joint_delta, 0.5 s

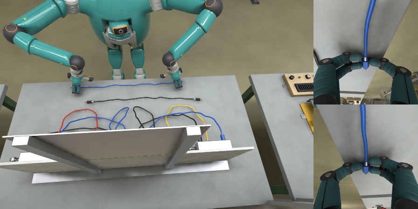R joints 94 67 -83 118 78 -94 72, 430 -260 3, 2 -33 -94, 100 1 2, 12, tips 0 -15 130, 12 13 129, -12 14 131. L joints 119 77 -120 119 84 -73 67, 419 347 3, -1 34 -94, -100 -5 0, 13, tips 0 16 130, 12 -15 129, -12 -14 131. Torso joints 438. Base. Camera 1010 143 931, -43 6 -90, 7 100 3

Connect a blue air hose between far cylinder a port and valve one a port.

R500499499500500499499488t500513491i500489495m500487493 L500499499500500499499487t500490493i500508497m500509495 B500500500
